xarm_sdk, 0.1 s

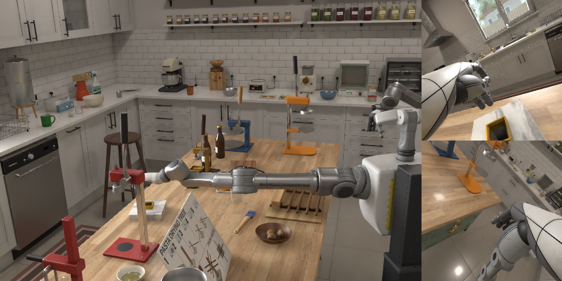R 603 -148 269, 0 0 -100, 100 0 0, 104, tips 9 -10 133, 25 112 135, 7 113 135, -11 113 131. L 450 1051 98, 22 38 -90, -12 -90 -41, 0, tips 28 -95 109, 25 -103 118, 6 -59 135, -12 -59 131. Base. Camera -1427 913 942, 95 -10 -31, -11 -99 -4
right.set_servo_cartesian([602.8, -148.3, 268.6, -179.9, 0.1, 90.0])
right.set_gripper_position(850)
right.move_thumb(8.8, -9.9, 133.1)
right.move_index(24.9, 112.2, 134.9)
right.move_middle(6.5, 112.7, 135.3)
right.move_ring(-11.4, 113.1, 131.4)
left.set_servo_cartesian([450.2, 1051.3, 98.4, -155.4, -9.1, -11.4])
left.set_gripper_position(0)
left.move_thumb(28.2, -95.5, 109.5)
left.move_index(25.5, -103.1, 117.7)
left.move_middle(6.3, -58.5, 135.4)
left.move_ring(-11.7, -59.0, 130.9)
base.move(0.0, 0.0, 0.0)

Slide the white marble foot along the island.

right.set_servo_cartesian([602.9, -148.3, 268.5, -179.9, 0.1, 90.0])
left.set_servo_cartesian([450.8, 1051.9, 95.2, -155.4, -9.1, -11.4])
left.move_thumb(28.6, -95.2, 109.8)
left.move_index(24.8, -90.4, 115.1)
left.move_middle(6.3, -58.7, 134.8)
left.move_ring(-11.7, -58.5, 130.6)
